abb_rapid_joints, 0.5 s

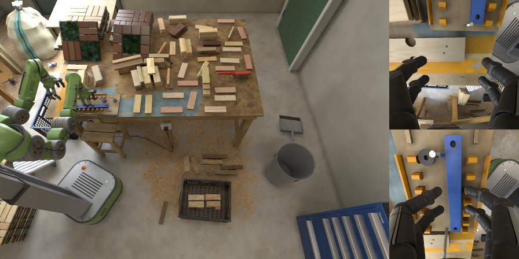R joints -30 19 43 41 133 129 -48, 537 67 831, 0 0 -100, -85 -52 0, 37, tips 18 -27 146, 18 26 146, -18 26 146, -18 -26 146. L joints 11 -16 72 61 109 160 128, 476 272 887, 0 0 -100, -87 -49 0, 89, tips 19 53 146, 18 -53 147, -18 -53 147, -18 52 146. Torso joints 671. Base. Camera 127 -971 2091, 40 20 -89, 47 -88 2
T_ROB_R: MoveAbsJ [-30.2,18.9,42.8,41.3,133.2,129.0,-47.7], vmax, fine, tool0;
T_ROB_R: g_MoveTo 37.1;
T_ROB_R: Set_thumb [18.4,-26.7,146.2];
T_ROB_R: Set_index [18.4,26.4,146.5];
T_ROB_R: Set_middle [-18.4,26.4,146.5];
T_ROB_R: Set_ring [-18.4,-26.4,146.5];
T_ROB_L: MoveAbsJ [10.6,-16.2,72.5,60.9,109.2,160.3,128.0], vmax, fine, tool0;
T_ROB_L: g_MoveTo 89.1;
T_ROB_L: Set_thumb [18.5,52.6,146.5];
T_ROB_L: Set_index [18.4,-52.5,146.6];
T_ROB_L: Set_middle [-18.4,-52.8,146.6];
T_ROB_L: Set_ring [-18.4,52.5,146.5];
Set_torso [671.1];
Set_base [0.0,0.0,0.0];

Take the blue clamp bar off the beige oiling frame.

T_ROB_R: MoveAbsJ [-30.2,18.9,42.3,41.5,134.0,128.6,-47.3], vmax, fine, tool0;
T_ROB_R: g_MoveTo 38.6;
T_ROB_R: Set_thumb [18.4,-27.0,146.3];
T_ROB_R: Set_index [18.4,28.1,146.5];
T_ROB_R: Set_middle [-18.4,28.1,146.5];
T_ROB_R: Set_ring [-18.4,-28.1,146.5];
T_ROB_L: MoveAbsJ [11.0,-16.6,72.6,61.1,109.2,160.2,127.7], vmax, fine, tool0;
T_ROB_L: g_MoveTo 89.6;
T_ROB_L: Set_thumb [18.5,52.8,146.4];
T_ROB_L: Set_index [18.4,-52.5,146.4];
T_ROB_L: Set_middle [-18.4,-53.4,146.5];
T_ROB_L: Set_ring [-18.4,52.8,146.4];
Set_base [0.1,0.2,0.0];
